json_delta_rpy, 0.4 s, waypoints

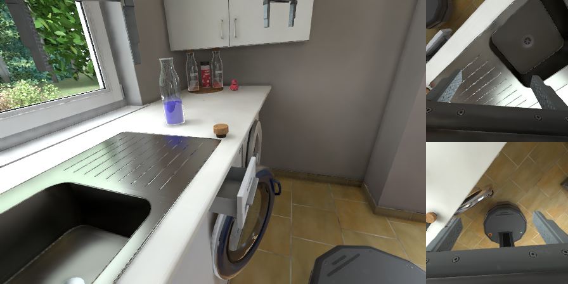R 598 47 1167, 0 0 -100, 0 -100 0, 110. L 248 691 1090, 0 1 -100, 2 100 1, 107. Camera -103 665 1089, 84 -36 -41, -42 -90 -7

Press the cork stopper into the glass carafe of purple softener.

{"right": {"position": {"x": -0.1, "y": 0.2, "z": -0.1}, "rotation": {"roll": 0.1, "pitch": -0.1, "yaw": 0.0}}, "left": {"position": {"x": 26.0, "y": -32.7, "z": -27.9}, "rotation": {"roll": 10.1, "pitch": 3.4, "yaw": -23.0}, "grip": 0.72}}
